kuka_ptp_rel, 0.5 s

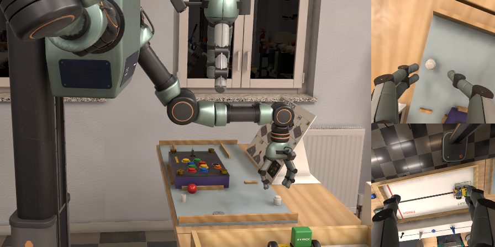R joints 29 97 125 -67 109 127, 330 -399 535, 0 0 -100, 0 100 0, 126, tips 0 -75 146, 12 74 147, -12 74 147. L joints 28 10 63 9 -91 18, 562 325 85, 0 0 -100, -93 -38 0, 57, tips 0 38 145, 12 -36 146, -12 -36 146. Torso joints 906. Base. Camera 297 -1227 649, -2 97 -23, 100 3 2

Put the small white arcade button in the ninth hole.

R: PTP_REL {A1 0.03, A2 0.11, A3 0.11, A4 0.10, A5 -0.07, A6 0.08}
L: PTP_REL {A1 0.76, A2 0.08, A3 -2.10, A4 0.00, A5 1.27, A6 0.13}
L: GRIP(57.4)
